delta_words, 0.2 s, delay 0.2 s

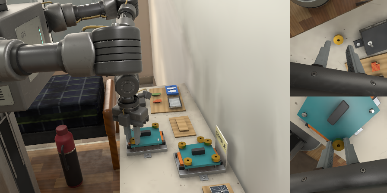R -83 533 766, 0 100 0, 87 0 -49, 23. L -109 533 1037, 0 100 0, 52 0 86, 34. Camera 592, -4 44 90, 100 8 0

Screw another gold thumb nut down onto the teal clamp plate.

R right 0 cw 41 close 23 L right 0
